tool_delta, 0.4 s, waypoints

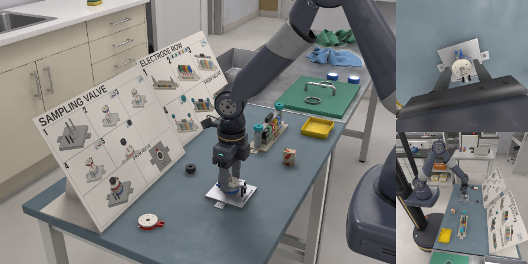R 74 623 934, 0 100 0, 49 0 87, 56. Base. Camera 666, -1 46 89, 100 2 0

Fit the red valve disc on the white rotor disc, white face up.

R501500470500500500500 B500500500
